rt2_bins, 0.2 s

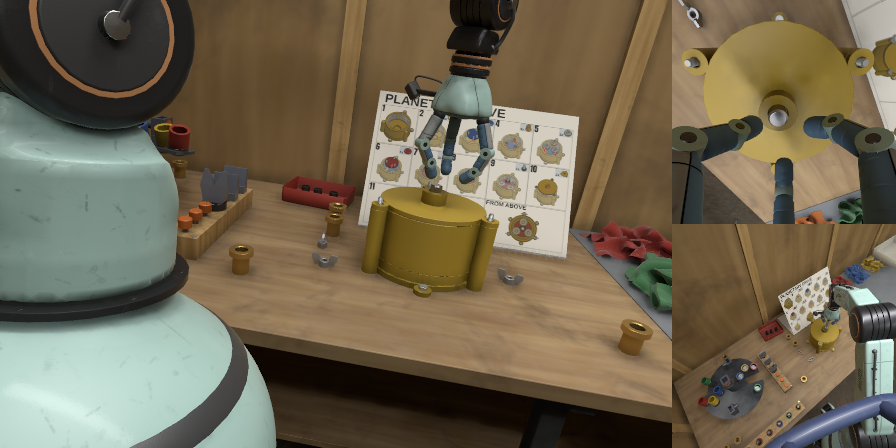R 428 -321 175, 0 1 -100, 49 -87 0, 42, tips 0 -30 145, 24 14 145, -25 15 145. Base. Camera -334 -211 342, 93 7 -35, 12 -99 12

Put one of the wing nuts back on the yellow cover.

0 126 98 131 128 128 74 180 128 128 129 128 128 128 129 128 128 128 128 128
